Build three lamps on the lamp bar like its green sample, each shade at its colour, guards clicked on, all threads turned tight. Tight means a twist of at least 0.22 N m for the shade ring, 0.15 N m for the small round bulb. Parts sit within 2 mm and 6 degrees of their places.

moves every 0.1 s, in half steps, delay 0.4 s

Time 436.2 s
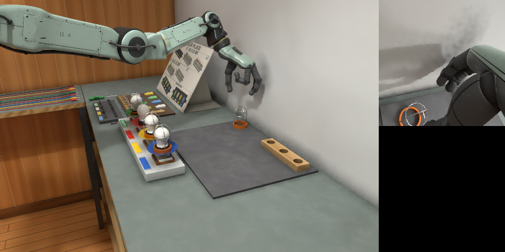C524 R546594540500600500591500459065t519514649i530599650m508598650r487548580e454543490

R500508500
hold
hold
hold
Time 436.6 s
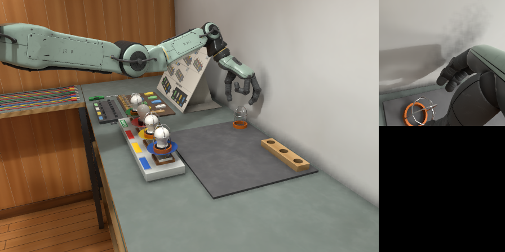C524 R546600540500600500591500459065t519514649i530599650m508598650r487548580e454551490

R502514500502492500500
R500528500502486498500
R500540498500488498500
R502542500500494500500
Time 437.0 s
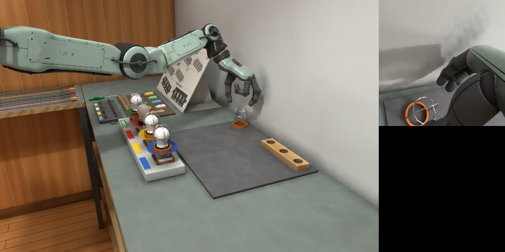C524 R546600540500600500591500459065t519514649i530599650m508598650r487548580e454551490

R502540500
R500532500t500503500i500498500m500498500
R498522500t500506500i500495500m500495500
R500512500t500509500i500492500m500491500
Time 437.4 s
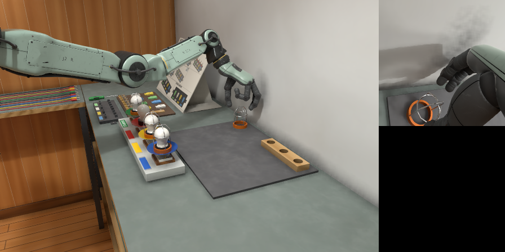C524 R546608540500600500594500467065t519514649i530599650m508598650r487548580e453557488

R500506500t500511500i500490500m500489500
Rt500504500i500495500m500495500
Rt500498500i500495500m500500499
Rt500504499i500499500m500497499r500500499
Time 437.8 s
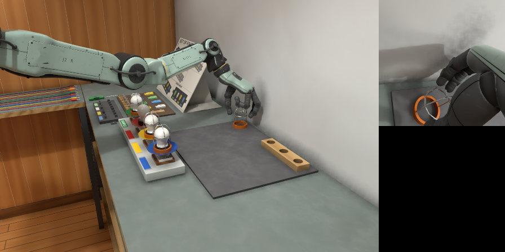C524 R546613540500600500594500467055t519519649i530594650m508593650r487548580e453558487

Rt501511498i500497499m500495498r500500497
Rt501516497i500496499m500493499r500500496
Rt501514498
Ri499494499m500492498r500500497
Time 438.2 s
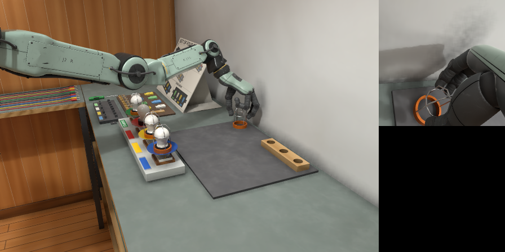C524 R546613540500600500594500467050t519520649i531588650m508590650r487548580e453558487

Rr500500497
R500492500r500500497e500496498
R500478500t500513498r500501497e500480498
R500462500r500501497e500466500
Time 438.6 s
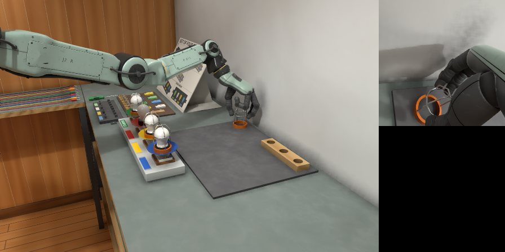C524 R546613540500600500594500467048t520523649i531589650m508590650r487549576e453558487

R500448498e500462500
R498454498r500501497e500464500
R500462500e500462500
R500466500e500462500
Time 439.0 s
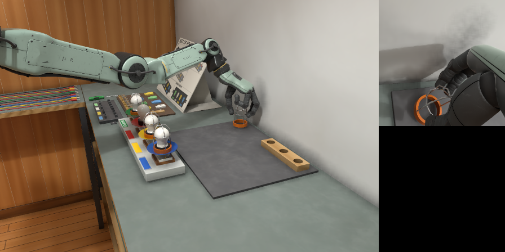C524 R546609541500600500594500467047t520522649i531589650m508590650r487549571e453554487

R500462500r500501498e500462500
R500462500e500460500
R500462500e500460500
R500462500e500462500
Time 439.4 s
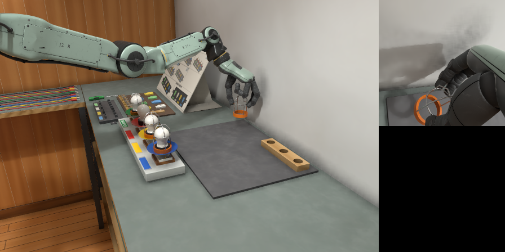C524 R546600540500600500594500467047t520522649i531589650m508590650r487550569e453546487

R500468500e500464500
R500484500e500472500
R500496500e500486500
hold
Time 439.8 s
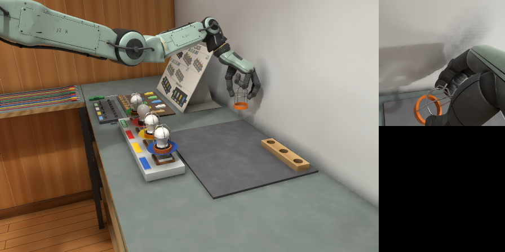C524 R546592540500600500594500467047t520522649i531589650m508590650r487551567e453537487

hold
hold
R484496495500496500500
R468492492500492500500
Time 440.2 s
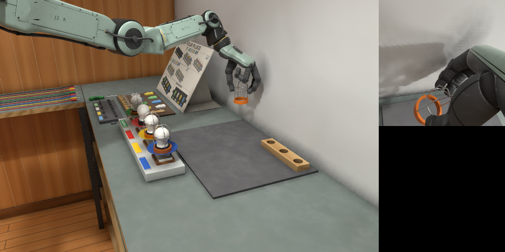C524 R546589540500600500594500467047t520522649i531589650m508590650r487551567e453533487

R459494489500486500500
R455494489500482500500
R453494489500480500500
R453494489500478502500
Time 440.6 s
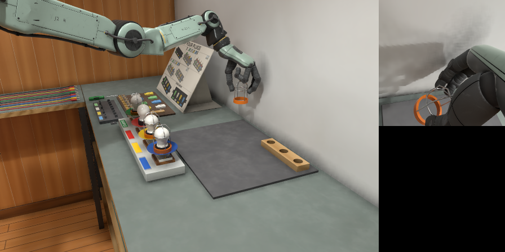C524 R543588540500600500595500469047t520522649i531589650m508590650r487551567e450540486

R451494487498476502500
R443492486498470502500
R437490486500464500500
R433490484500462500500
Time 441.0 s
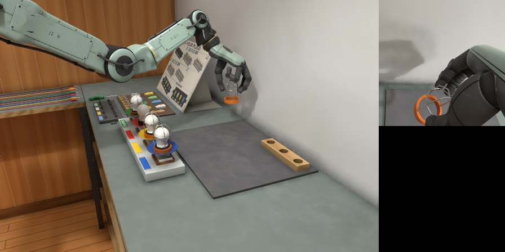C524 R534587538501600501598499482047t520522649i531589650m508590650r487551567e443555480

R425490481500458502500
R415490479500452502500
R405488476498446502500
R395486473498440502500
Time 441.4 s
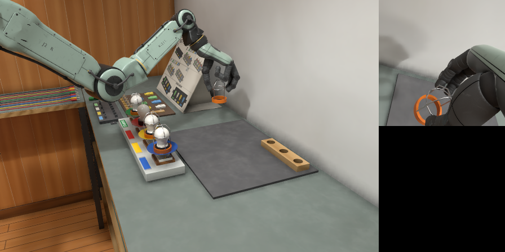C524 R519585534501600500600499509047t520522649i531589650m508590650r487551567e435568473

R392484473500438504500
R390486473500438504500
R390486473498436502500
R392486473498436502500
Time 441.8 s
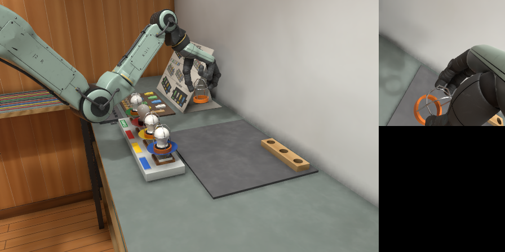C524 R499582529502600500588498547047t520522649i531589650m508590650r487551567e426579464

R394488473500442504500
R397500473500452504500
R417514479498466504500
R449526487498482504500
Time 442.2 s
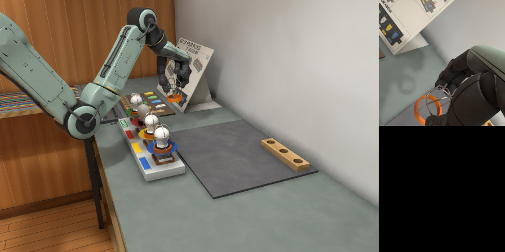C524 R478579524502600500562498579047t520522649i531588650m508590650r487551567e419585456

R476528494500492504500
R492516499
hold
hold
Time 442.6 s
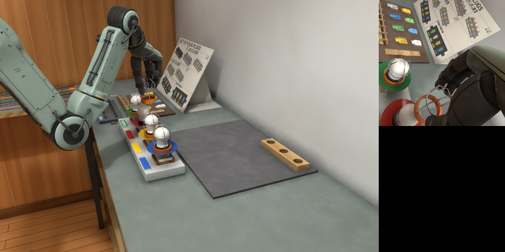C524 R458581519502600500534499594047t520522649i531589650m508590650r487551567e412589450

R500500500
R500502500
R498506500500498500500
R498508500
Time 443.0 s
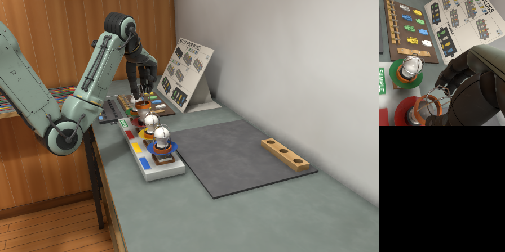C524 R457583519500600500533500595047t520522649i531589650m508590650r487551567e411590448

R500510500
R500510500
R500510500
R500510500
R500510500t499513498m500493499
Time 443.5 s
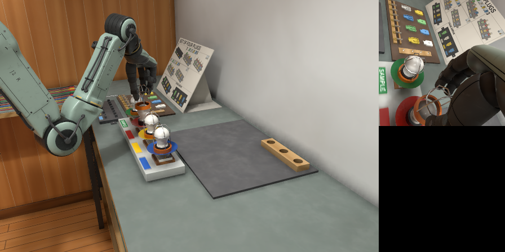C524 R456584519500600500532500595047t520522649i531589650m508590650r487551567e410590448

R500510500
R500510500
R500510500
R500510500
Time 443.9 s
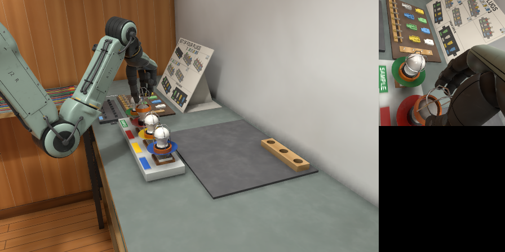C524 R456587519500600500532500595047t520522649i531589650m508590650r487551567e408591446

R500510500
R500510500
R498512500
R498512500
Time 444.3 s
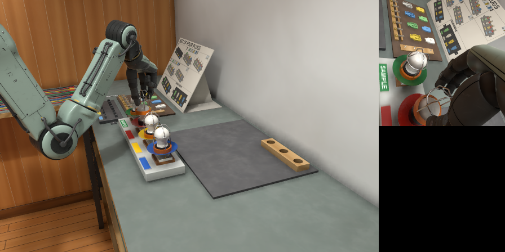C524 R456589519500600500532500595047t519523649i531589650m508590650r487551567e407592445

R500510500
R500510500
R500510500
R500510500
